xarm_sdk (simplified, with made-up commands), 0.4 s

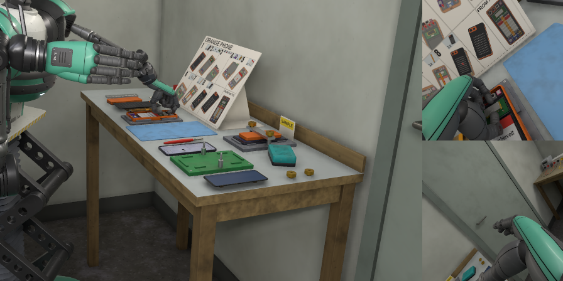R 393 -346 1167, 54 82 -20, 84 -54 9, 96, tips 15 -12 123, 21 106 124, 4 106 125, -13 107 122, -28 104 102. L 388 451 834, 0 0 -100, -87 -50 0, 8, tips 18 -29 107, 18 -62 108, 6 -44 68, -10 -42 60, -22 -40 55. Camera 645 -1410 1354, -4 95 -31, 100 7 7
right.set_servo_cartesian([393.4, -346.2, 1167.3, 155.1, -77.5, 81.7])
right.set_gripper_position(850)
right.move_thumb(15.0, -12.0, 123.1)
right.move_index(21.1, 105.6, 124.2)
right.move_middle(4.0, 106.3, 125.3)
right.move_ring(-12.5, 106.7, 121.6)
right.move_little(-28.1, 104.4, 102.2)
left.set_servo_cartesian([387.8, 451.1, 834.1, 179.8, -0.2, -60.1])
left.set_gripper_position(74)
left.move_thumb(17.8, -29.4, 106.5)
left.move_index(18.3, -61.5, 107.7)
left.move_middle(6.2, -44.1, 68.0)
left.move_ring(-9.6, -41.6, 60.2)
left.move_little(-21.6, -40.3, 54.7)

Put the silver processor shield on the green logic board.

right.set_servo_cartesian([393.6, -346.0, 1167.2, 155.1, -77.5, 81.8])
left.set_servo_cartesian([387.8, 451.6, 840.0, 179.8, -0.2, -60.1])
left.set_gripper_position(93)
left.move_thumb(17.8, -29.2, 106.6)
left.move_index(17.3, -66.1, 108.1)
left.move_middle(6.2, -43.8, 69.9)
left.move_ring(-9.6, -41.6, 62.7)
left.move_little(-21.5, -40.3, 55.7)
